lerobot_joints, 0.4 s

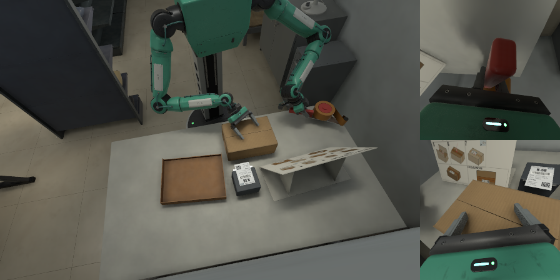R joints 19 22 -61 112 -15 -59 -129, 524 17 119, 78 34 -53, 39 -92 0, 110. L joints 33 54 -69 109 12 -93 117, 508 398 60, 36 56 -75, -85 53 -1, 22. Torso joints 732. Base. Camera 1055 -326 1066, -50 11 -86, 33 94 -7
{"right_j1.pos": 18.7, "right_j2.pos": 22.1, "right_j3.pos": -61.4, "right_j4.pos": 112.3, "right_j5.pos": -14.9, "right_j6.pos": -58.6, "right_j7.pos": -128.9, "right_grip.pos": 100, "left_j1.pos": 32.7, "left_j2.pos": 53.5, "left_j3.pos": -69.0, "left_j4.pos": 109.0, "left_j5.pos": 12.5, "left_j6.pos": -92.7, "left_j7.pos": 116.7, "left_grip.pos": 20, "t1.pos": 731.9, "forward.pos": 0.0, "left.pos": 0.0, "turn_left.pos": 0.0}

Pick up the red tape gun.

{"right_j1.pos": 18.7, "right_j2.pos": 22.1, "right_j3.pos": -61.5, "right_j4.pos": 111.6, "right_j5.pos": -14.0, "right_j6.pos": -58.8, "right_j7.pos": -128.9, "right_grip.pos": 100, "left_j1.pos": 33.9, "left_j2.pos": 53.8, "left_j3.pos": -69.9, "left_j4.pos": 109.7, "left_j5.pos": 12.7, "left_j6.pos": -93.9, "left_j7.pos": 117.0, "left_grip.pos": 0, "t1.pos": 731.7, "forward.pos": 0.0, "left.pos": 0.1, "turn_left.pos": 0.0}
